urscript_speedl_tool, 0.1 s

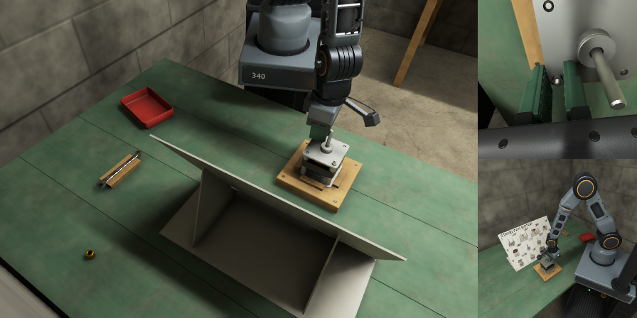R 197 554 586, 0 100 -1, -46 -1 -89, 16. Base. Camera 1465, 1 74 67, 100 -1 0

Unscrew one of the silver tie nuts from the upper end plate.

speedl(in_tool([0.000, 0.000, 0.000, 0.02, 0.03, 2.00]), a=5)
rq_move(212)
set_base([0.000, 0.000, 0.00])
